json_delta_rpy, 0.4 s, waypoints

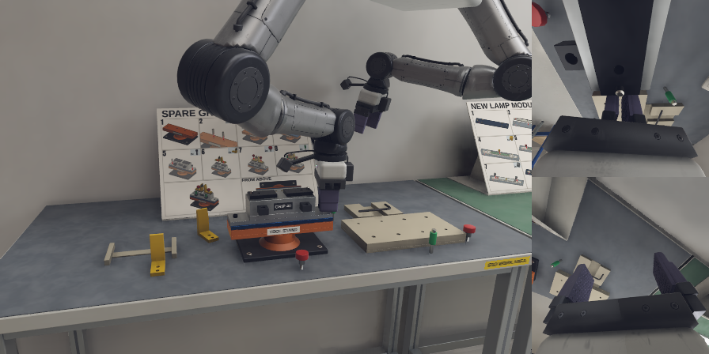R 189 -233 209, 23 0 -97, 0 -100 0, 94. L 117 134 89, 0 0 -100, 58 -82 0, 9. Base. Camera -242 880 392, 55 -78 -28, -82 -58 0

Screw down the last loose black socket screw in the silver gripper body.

{"right": {"position": {"x": -0.7, "y": -0.3, "z": 0.6}}, "left": {"position": {"x": -3.7, "y": 12.1, "z": 0.0}, "rotation": {"roll": -0.3, "pitch": 0.4, "yaw": -55.2}, "grip": 0.00}, "base": {"forward": 0.2, "left": 0.2, "turn_left": 0.0}}
